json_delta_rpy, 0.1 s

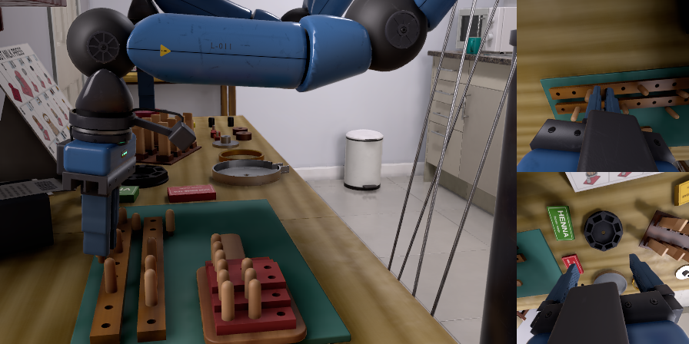R 583 -261 166, 0 0 -100, 0 -100 0, 94. L 638 240 71, 9 -2 -100, -28 -96 0, 11. Base. Camera 569 869 316, -18 -95 -26, -98 18 0

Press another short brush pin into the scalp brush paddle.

{"left": {"position": {"x": -18.8, "y": 6.2, "z": 7.7}, "rotation": {"roll": 0.0, "pitch": -0.1, "yaw": 1.7}, "grip": 0.00}}
